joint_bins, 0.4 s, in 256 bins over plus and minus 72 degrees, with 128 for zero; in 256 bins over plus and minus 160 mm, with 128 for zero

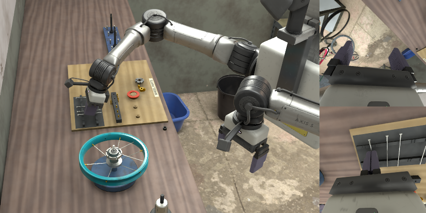R joints 109 71 -118 95 -99 68 52, 543 -507 898, 28 -14 -95, -43 -90 0, 0. L joints 122 32 -98 94 118 -97 62, 500 136 1140, 0 0 -100, 0 -100 0, 94. Torso joints 223. Base. Camera 1157 561 1830, -54 -60 -60, -77 64 5

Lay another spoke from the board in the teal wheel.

129 124 135 135 135 118 88 0 128 128 128 128 128 128 128 255 128 128 128 128
